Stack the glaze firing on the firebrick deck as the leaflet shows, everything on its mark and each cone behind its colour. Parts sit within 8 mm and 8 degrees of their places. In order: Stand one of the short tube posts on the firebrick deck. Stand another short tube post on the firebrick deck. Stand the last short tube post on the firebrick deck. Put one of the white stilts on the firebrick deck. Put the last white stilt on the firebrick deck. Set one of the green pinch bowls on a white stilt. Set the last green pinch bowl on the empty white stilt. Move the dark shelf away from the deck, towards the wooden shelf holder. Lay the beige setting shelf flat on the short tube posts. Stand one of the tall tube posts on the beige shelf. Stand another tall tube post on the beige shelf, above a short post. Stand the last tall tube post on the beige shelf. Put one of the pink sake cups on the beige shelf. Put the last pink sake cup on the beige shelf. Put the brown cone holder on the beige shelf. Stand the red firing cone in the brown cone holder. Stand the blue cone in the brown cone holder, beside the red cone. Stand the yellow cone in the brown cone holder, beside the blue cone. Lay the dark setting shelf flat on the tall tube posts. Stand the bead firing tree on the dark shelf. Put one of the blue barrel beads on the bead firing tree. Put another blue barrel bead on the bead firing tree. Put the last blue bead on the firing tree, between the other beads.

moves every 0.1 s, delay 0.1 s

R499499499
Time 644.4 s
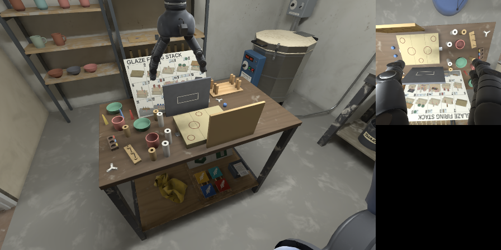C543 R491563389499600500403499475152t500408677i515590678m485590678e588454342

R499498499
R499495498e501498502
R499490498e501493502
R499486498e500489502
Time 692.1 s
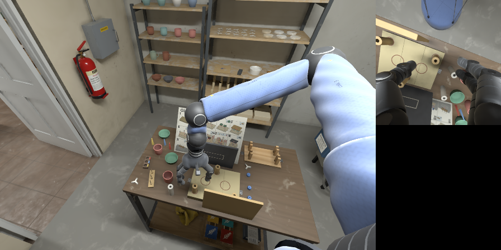C543 R504681351498600491400497495093t500437677i515552678m485553678e604555378

R466508506502496501500t500509500i500488488m500488489e468506510
R465508506502496501500t500509500i500487484m500487483
R465506507502496500500t500509499i500489488m500488487
R465509505501495500500t500511491i500490493m500489492
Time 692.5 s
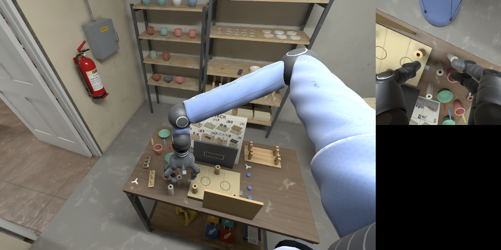C543 R490685355498600493401497489065t500448677i515535664m485536665e588558383

R465508505501495501500t500512487i500492498m500491498
R466508506502496501500t500512484m500495499
R466508506502496500500t500511489m500497500e468504505
R465507506502496500500t500509494
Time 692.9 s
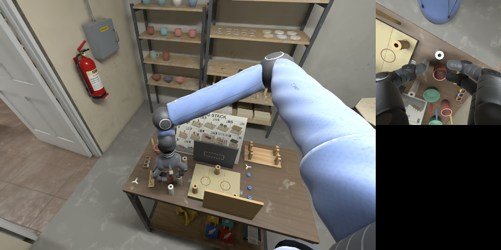C543 R475689358499600494402498482041t500463662i515526660m485527660e573562385

R465508506502496500500t500507498m500499500
R465508506501496500500t500501502
R466508505501495500500t500498501i500496498m500496498
R466508506502496501500t500502500i500500499m500499500
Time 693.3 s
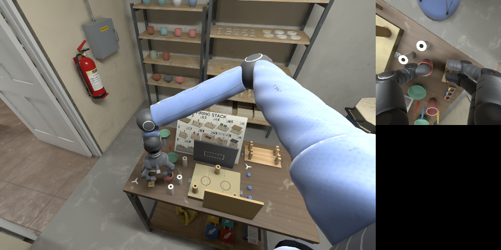C543 R460693362500600495403499476033t500470659i515526660m485526660e557564387

R466508506502496501500i500501500e469504499
R465508506502496500500t500504499i500502501
R465508506502496500500m500501500
R466509505501496500500
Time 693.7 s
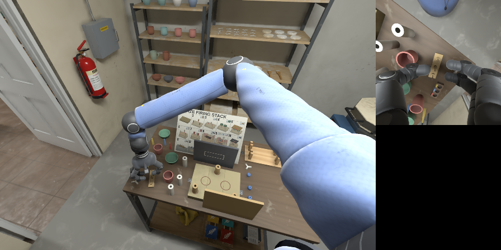C543 R446697365500600497405499470030t500472659i515525660m485525660e542566386

R466509506501495500500
R467511506502495500500
R469514506502496500500
R471517505502497501500e469511492
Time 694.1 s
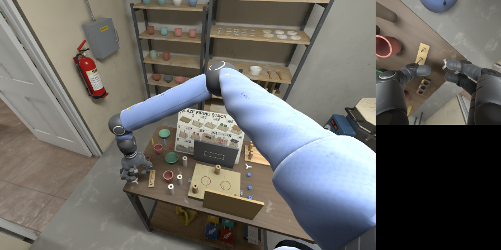C543 R432702368501600498407500463030t500473659i515526660m485525660e528570384

R476519504501497501500
R483519502501497501500
R490517501
R495513500
